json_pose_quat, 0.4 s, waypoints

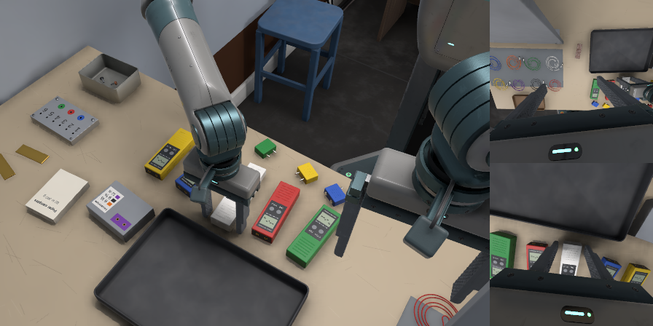R 570 -358 18, 0 0 -100, -6 -100 0, 66. L 688 -57 292, 0 0 -100, 0 -100 0, 128. Camera 985 -122 794, -56 -26 -78, -42 91 0
{"right": {"position": [0.570, -0.358, 0.018], "rotation": [0.000, 1.000, -0.030, -0.001], "gripper": 0.066}, "left": {"position": [0.688, -0.057, 0.292], "rotation": [0.001, -1.000, 0.000, 0.001], "gripper": 0.128}}

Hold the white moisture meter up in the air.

{"right": {"position": [0.571, -0.359, 0.017], "rotation": [-0.001, 1.000, -0.030, -0.002], "gripper": 0.034}, "left": {"position": [0.688, -0.058, 0.292]}}
